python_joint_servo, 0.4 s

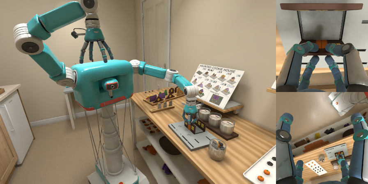R joints 131 62 -82 88 -48 111 151, 373 -196 530, 0 0 -100, 0 100 0, 126, tips 0 -73 123, 72 0 123, 0 72 123, -72 0 123. L joints 66 46 -63 69 -104 85 56, 568 300 81, 3 4 -100, 93 37 4, 22, tips 0 18 123, 18 0 123, 0 -17 123, -18 0 123. Torso joints 466. Base. Camera 992 -479 598, -73 60 -33, 65 76 -5
right.servo_j([2.287, 1.078, -1.425, 1.529, -0.834, 1.929, 2.630])
right.gripper.move(0.126)
right.move_thumb(0.000, -0.073, 0.123)
right.move_index(0.072, 0.000, 0.123)
right.move_middle(0.000, 0.072, 0.123)
right.move_ring(-0.072, 0.000, 0.123)
left.servo_j([1.154, 0.796, -1.103, 1.199, -1.816, 1.479, 0.979])
left.gripper.move(0.022)
left.move_thumb(0.000, 0.018, 0.123)
left.move_index(0.018, 0.000, 0.123)
left.move_middle(0.000, -0.017, 0.123)
left.move_ring(-0.018, 0.000, 0.123)
torso.move(0.466)
base.move(0.000, 0.000, 0.000)

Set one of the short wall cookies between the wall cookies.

right.servo_j([2.288, 1.076, -1.425, 1.529, -0.834, 1.929, 2.632])
left.servo_j([1.140, 0.972, -1.049, 1.471, -1.757, 1.566, 1.178])
left.move_index(0.017, 0.000, 0.123)
